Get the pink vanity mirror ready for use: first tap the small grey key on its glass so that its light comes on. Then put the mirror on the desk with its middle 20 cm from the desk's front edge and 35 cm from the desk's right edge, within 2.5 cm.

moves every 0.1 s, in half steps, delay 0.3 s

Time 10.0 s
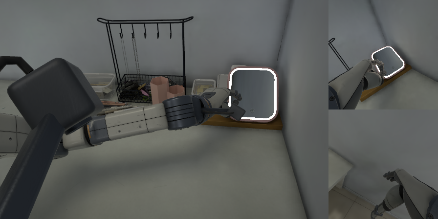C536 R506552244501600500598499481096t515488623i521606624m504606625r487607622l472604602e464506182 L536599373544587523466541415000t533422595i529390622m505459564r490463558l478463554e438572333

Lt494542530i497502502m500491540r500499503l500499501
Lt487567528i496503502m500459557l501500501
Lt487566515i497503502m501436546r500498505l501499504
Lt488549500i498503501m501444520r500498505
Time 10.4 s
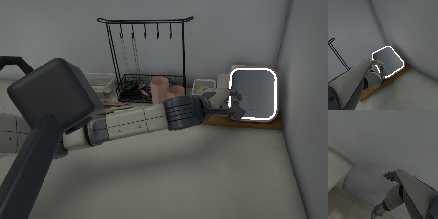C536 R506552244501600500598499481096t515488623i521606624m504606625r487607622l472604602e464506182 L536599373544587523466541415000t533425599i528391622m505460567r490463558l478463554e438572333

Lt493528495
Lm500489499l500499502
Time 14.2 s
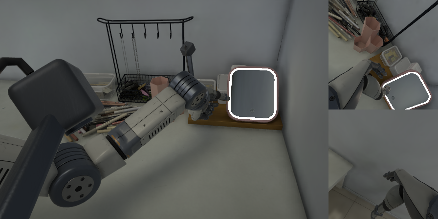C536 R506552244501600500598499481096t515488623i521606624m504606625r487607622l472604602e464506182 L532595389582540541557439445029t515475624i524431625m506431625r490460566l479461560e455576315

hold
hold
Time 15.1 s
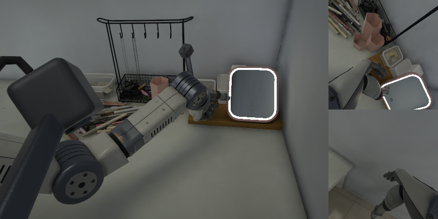C536 R506552244501600500598499481096t515488623i521606624m504606625r487607622l472604602e464506182 L533597392583538542556435448029t515475624i524431625m506431625r490460566l479461560e457574315

L526506507501516488500
L524504503501516488500
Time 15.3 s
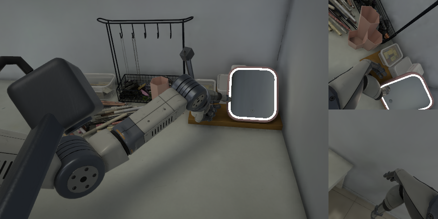C536 R506552244501600500598499481096t515488623i521606624m504606625r487607622l472604602e464506182 L535599393585536539553434446029t515475624i524431625m506431625r490460566l479461560e457573317

L521502503501516488500t500495500i500504500m500504500
L517500503501516488500
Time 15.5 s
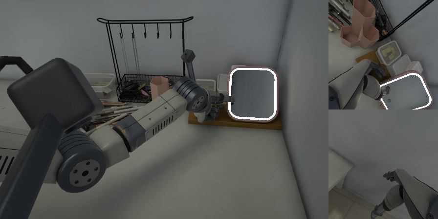C536 R506552244501600500598499481096t515488623i521606624m504606625r487607622l472604602e464506182 L538601395588532535548432444029t515475624i524431625m506431625r490460566l479461560e457572319

L511500503501514488500i500504500m500504500
L507502501501510488500t500496500i500504500m500504500
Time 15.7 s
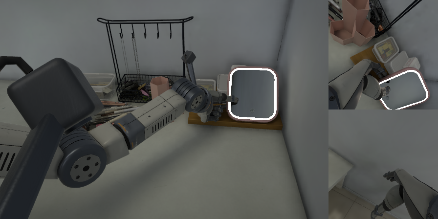C536 R506552244501600500598499481096t515488623i521606624m504606625r487607622l472604602e464506182 L541601395591528530541431441029t515475624i524431625m506431625r490460566l479461560e457571320

L505500502502510490500i500504500m500504500
L504500503500508491500t500497500i500504500m500504500
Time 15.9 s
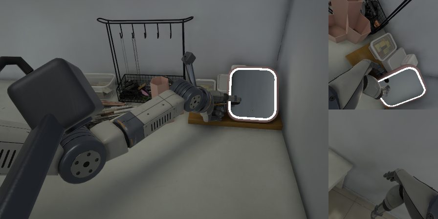C536 R506552244501600500598499481096t515488623i521606624m504606625r487607622l472604602e464506182 L543601395594524524534429438023t515472624i524434625m506434625r490460566l479461560e457570322

L504500503499506494500t500496500i500505500m500505500
L503500501500504496500i500505500m500505500
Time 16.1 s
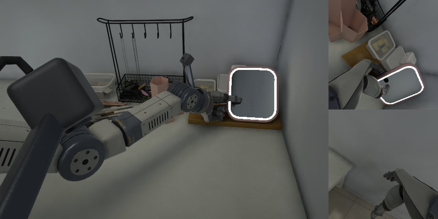C536 R506552244501600500598499481096t515488623i521606624m504606625r487607622l472604602e464506182 L544601395596519520527428436018t515470624i524437625m506437625r490460566l479461560e456570323

Lt499496500i500505500m500505500
Lt500499500i500501500m500501500
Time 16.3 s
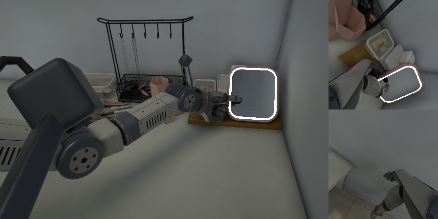C536 R506552244501600500598499481096t515488623i521606624m504606625r487607622l472604602e464506182 L544600395597516517523427436015t515468624i524438625m506438625r490460566l479461560e455570324

Lt501487496i499505498m500505497r500500499l500500499
Lt503475489i497511495m499511494r500500497l500500497
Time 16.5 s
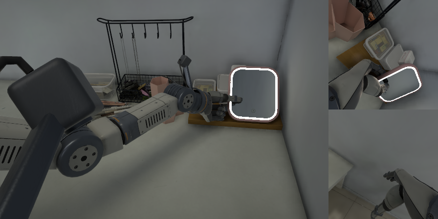C536 R506552244501600500598499481096t515488623i521606624m504606625r487607622l472604602e464506182 L545601395598514516521427435011t516466624i524441626m506441625r490460566l479461560e455570324

Lt504468485i497516493m499515492
Lm499515492r500500497
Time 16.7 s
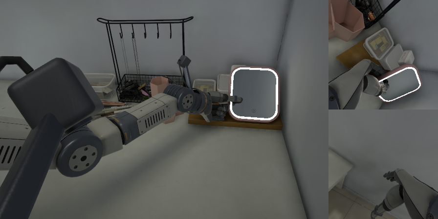C536 R506552244501600500598499481096t515488623i521606624m504606625r487607622l472604602e464506182 L545601395598514516521427435010t515467625i524442626m506442626r490460566l479461560e455570324

Li497517493m499516492r500500497l501499498
Ll501499498
